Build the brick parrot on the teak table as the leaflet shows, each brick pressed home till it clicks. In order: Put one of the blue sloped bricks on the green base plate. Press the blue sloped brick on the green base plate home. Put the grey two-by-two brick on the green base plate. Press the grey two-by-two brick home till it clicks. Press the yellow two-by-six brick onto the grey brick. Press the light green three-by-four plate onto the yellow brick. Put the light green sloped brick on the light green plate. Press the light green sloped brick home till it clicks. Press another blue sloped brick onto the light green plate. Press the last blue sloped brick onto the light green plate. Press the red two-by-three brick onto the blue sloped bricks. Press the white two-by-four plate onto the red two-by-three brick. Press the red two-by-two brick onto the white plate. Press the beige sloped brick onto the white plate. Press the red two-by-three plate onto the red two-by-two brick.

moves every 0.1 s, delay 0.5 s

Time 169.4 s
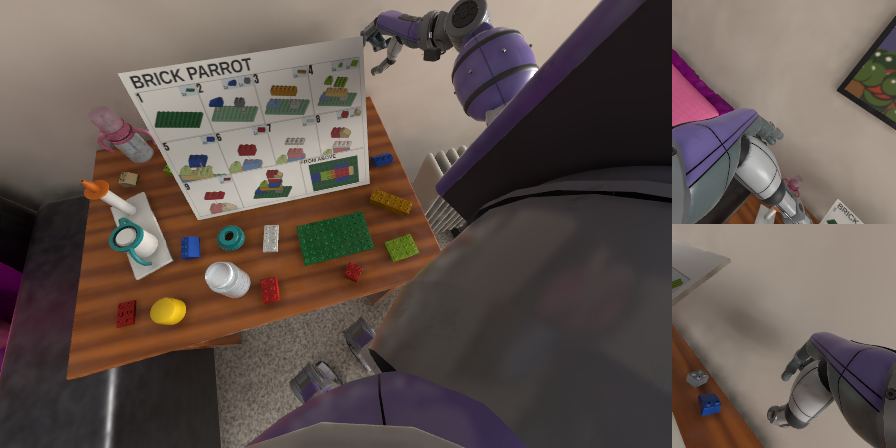C566 R516600400453587517439455565025t515519624i515575625m506544574r490541566e571578307 L377521247537539584591504458096t515512623i521394624m504394625r487393622e409565161 E460566

R496522499484508507500
R496522499484508506500
R497522499483508506500
R497520499483507506500
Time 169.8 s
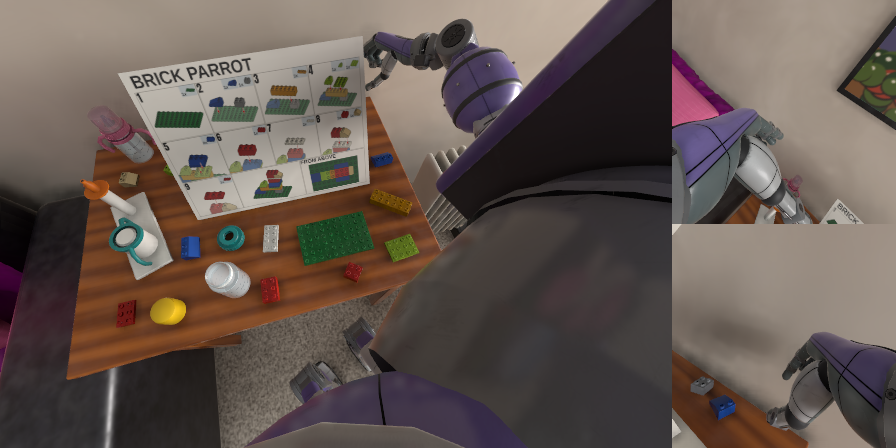C566 R514609399444583505454464581028t515517625i515576625m507544575r490541566e567580306 L377521247537539584591504458096t515512623i521394624m504394625r487393622e409565161 E460566

R495518499485506505500
R485514498491504503500
R474511497
R471509496
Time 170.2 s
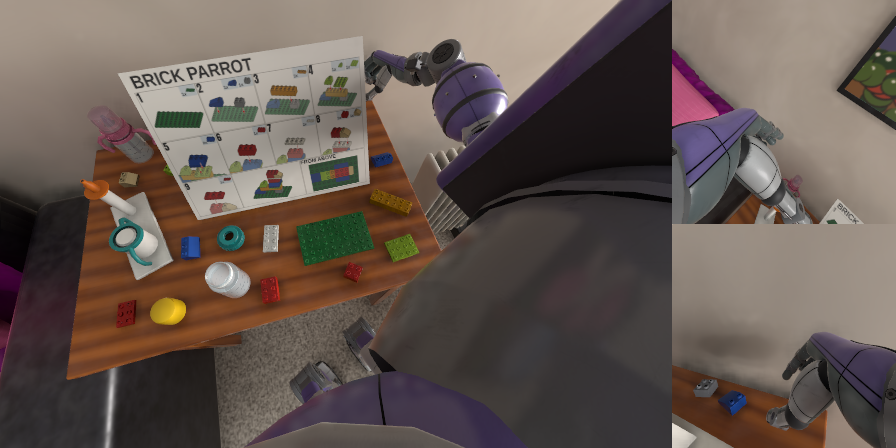C566 R512618398435576493468481593028t515517625i515576625m507544575r490541566e563582307 L377521247537539584591504458096t515512623i521394624m504394625r487393622e409565161 E460566

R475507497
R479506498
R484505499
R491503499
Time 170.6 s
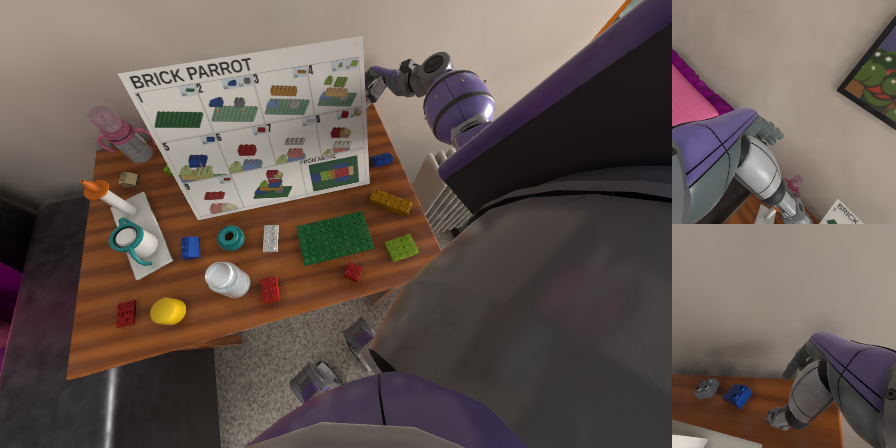C566 R507626397428568483477500597028t515517625i515576625m507544575r490541566e557583309 L377521247537539584591504458096t515512623i521394624m504394625r487393622e409565161 E460566

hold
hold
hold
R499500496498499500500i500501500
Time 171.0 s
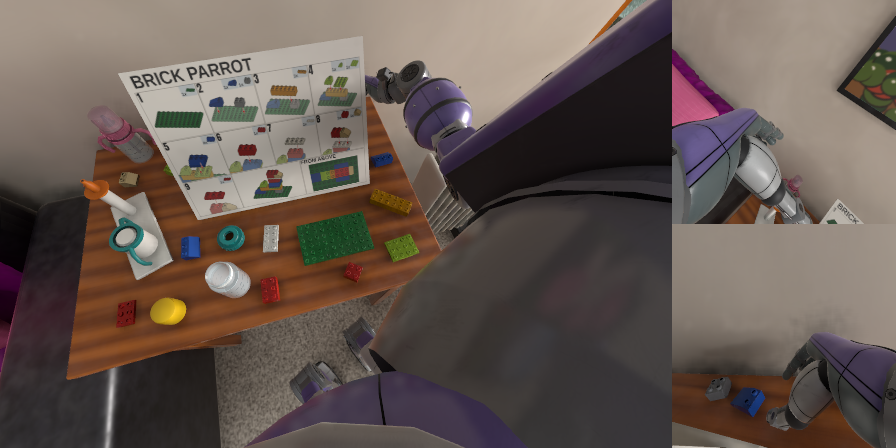C566 R498629396428568484477500597028t515517625i515576625m507544575r490541566e553584309 L377521247537539584591504458096t515512623i521394624m504394625r487393622e409565161 E460566

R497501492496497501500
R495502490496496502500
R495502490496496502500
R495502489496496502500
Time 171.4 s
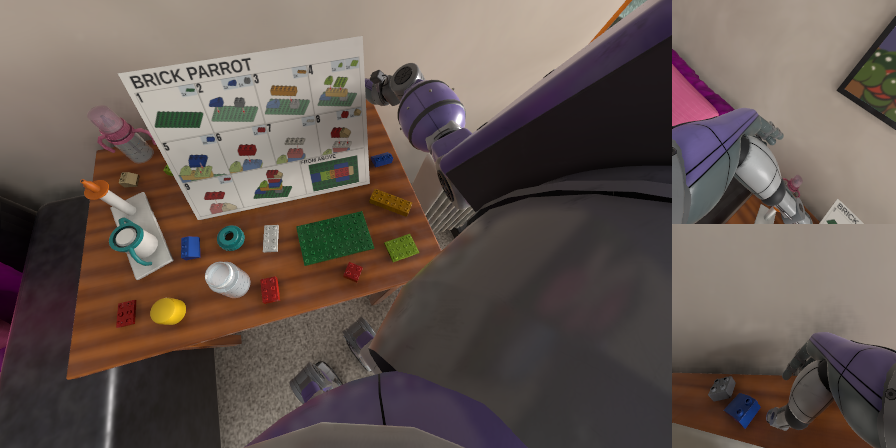C566 R495630396429568484477500597028t515517625i515576625m507544575r490541566e552584309 L377521247537539584591504458096t515512623i521394624m504394625r487393622e409565161 E460566

R494502490497497502500
R489503493498498501500
R484504495
R483504497
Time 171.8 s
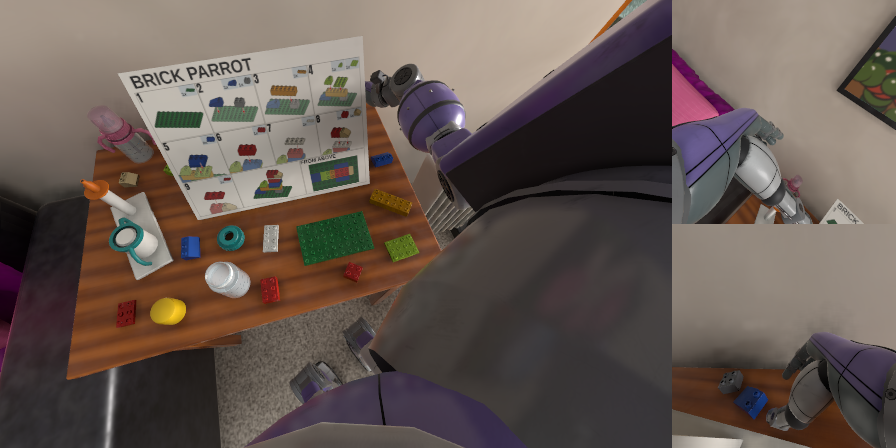C566 R494630392428566478473504596028t515517625i515577625m507544575r490541566e552584309 L377521247537539584591504458096t515512623i521394624m504394625r487393622e409565161 E460566

R486503498
R489502498
R492502498
R496501500
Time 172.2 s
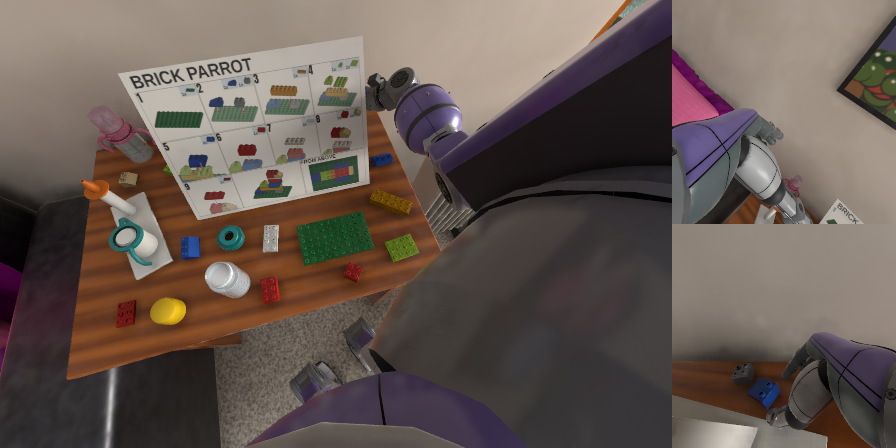C566 R490631388428563472470507595028t515517625i515577625m507544575r490541566e551585309 L377521247537539584591504458096t515512623i521394624m504394625r487393622e409565162 E460566

hold
hold
R500500500
Rt500504499i500498500
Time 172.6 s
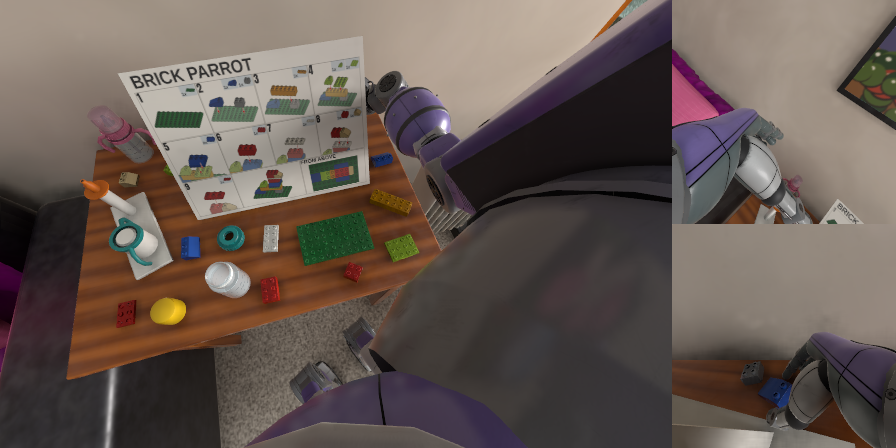C566 R484633387428563472469507595028t515517625i515577625m507544575r490541566e548586308 L377521247537539584591504458096t515512623i521394624m504394625r487393622e409565161 E460566

Rt500506499i500496500
Rt500505500
Rt500504500i500496500
Rt500503500i500496500
Rt500504500i500496500
Ri500496500
Rt501507499i501493499m500500499r500500499
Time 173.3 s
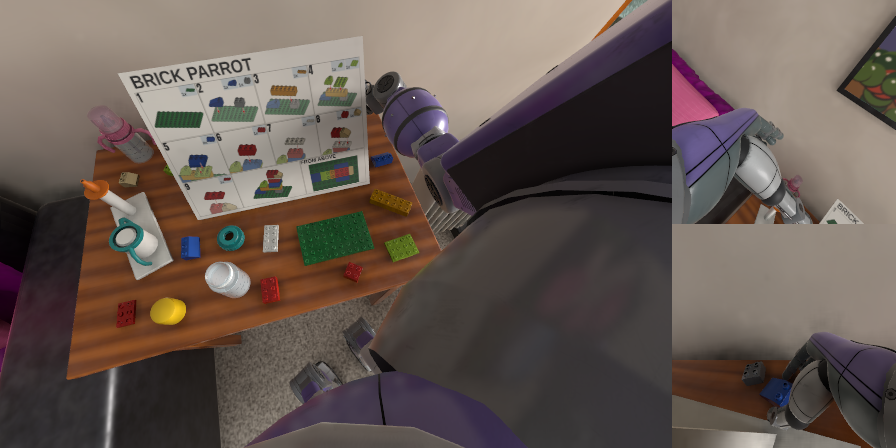C566 R484633387428564472470507595025t515520624i515575625m507544575r490541566e547586308 L377521247537539584591504458096t515512623i521394624m504394625r487393622e409565161 E460566

Rt502523493i503477493m500500497r500500497
Rt504537484i506463484
Rt505540481i507460481m500500497r500500497
Rt505540481i507459480m500500497r500500497
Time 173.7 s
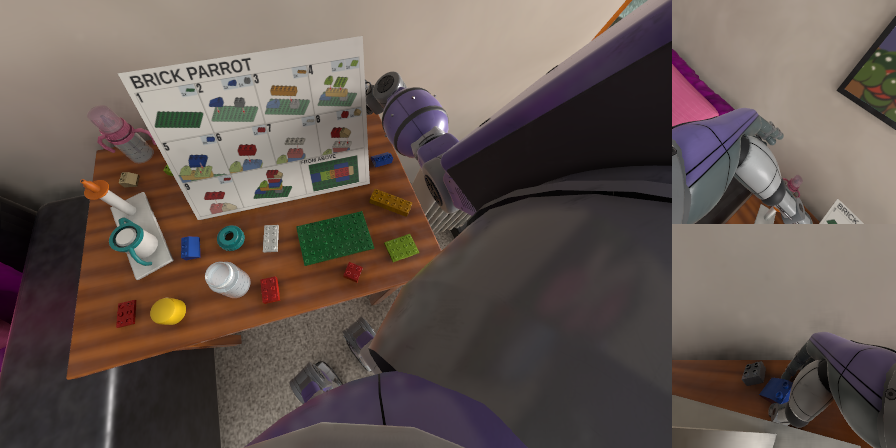C566 R484633387428563472470507595019t515524624i515572625m507544575r490541566e547586308 L377521247537539584591504458096t515512623i521394624m504394625r487393622e409565161 E460566

Rt505539482m500500497
Rt505538482m500500497r500500497
R500501500i507458479m500500497r500500497
hold
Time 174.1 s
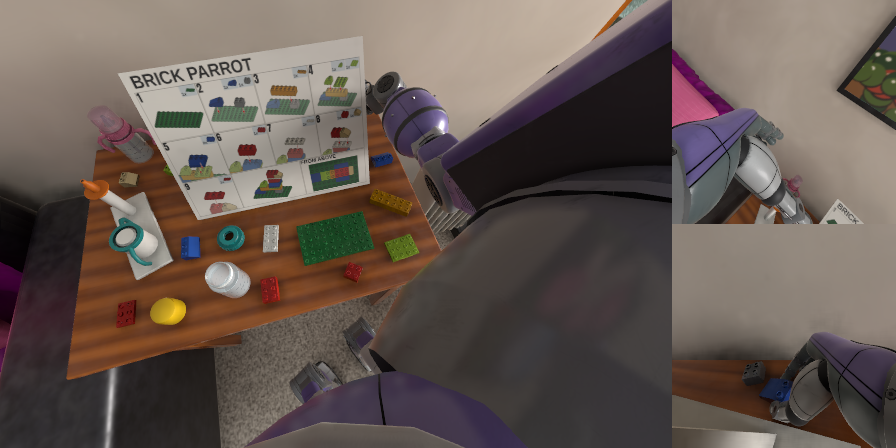C566 R484633387428563472470507595014t515527624i515569625m507544572r490541564e547586308 L377521247537539584591504458096t515512623i521394624m504394625r487393622e409565161 E460566

R500501500m500500497r500501497
hold
Rm500500497
Rm500501498r500501499
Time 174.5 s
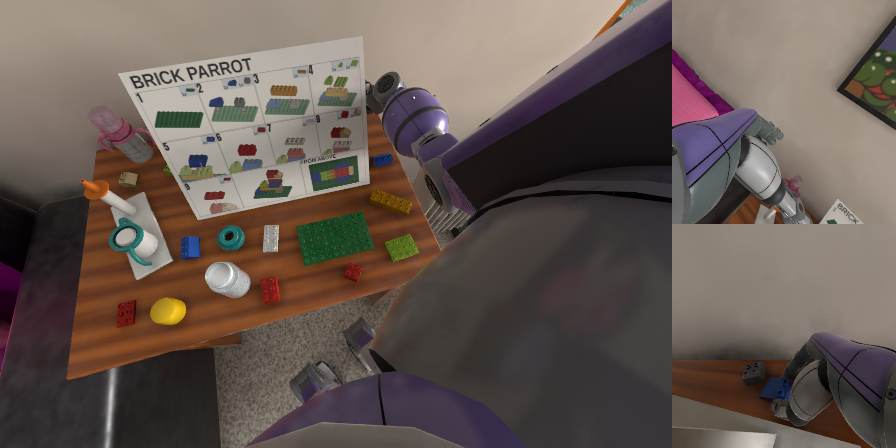C566 R484633387428563472470507595013t514529623i516570625m507544569r490541561e547586308 L377521247537539584591504458096t515512623i521394624m504394625r487393622e409565161 E460566

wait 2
R502498500
R504495501
R511493503
R520494505
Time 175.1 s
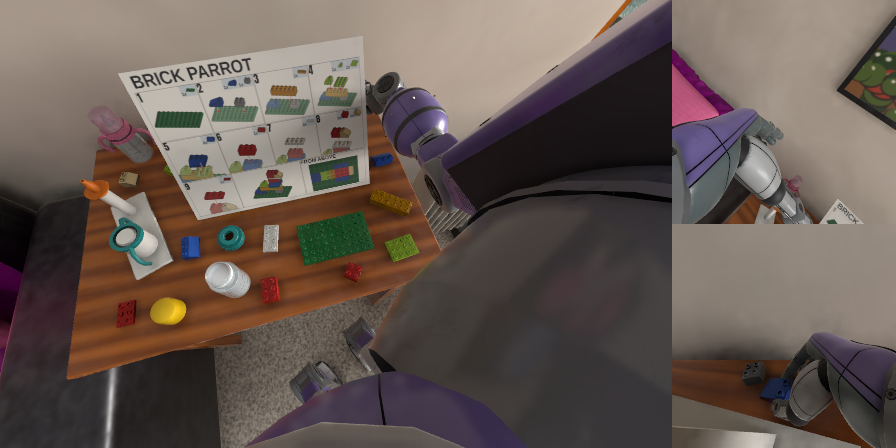C566 R484633387428563472469507595013t514529623i515570625m507545563r490542556e547586309 L377521247537539584591504458096t515512623i521394624m504394625r487393622e409565162 E460566

R530494508
R538493511
R543491512
R545490511
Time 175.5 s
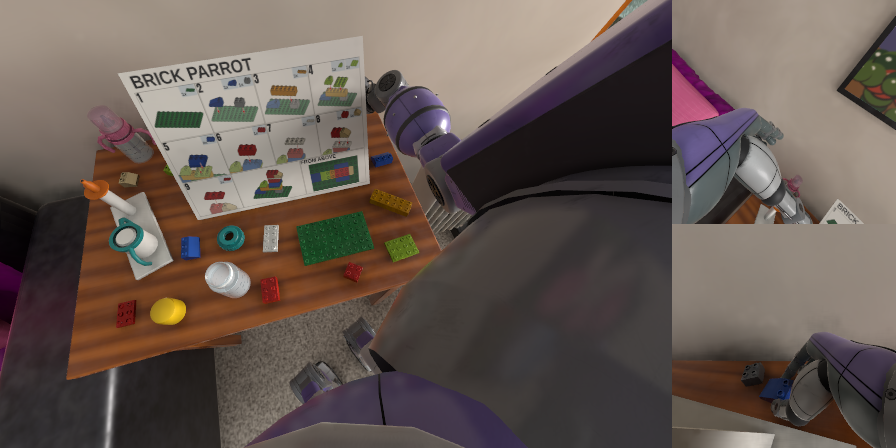C566 R485632387428564472470507595014t514529623i515570625m507545563r490543556e548586308 L377521247537539584591504458096t515512623i521394624m504394625r487393622e409565161 E460566

R539492502500499500500
R530495490
R531495481500499500500
R538494474500498500500
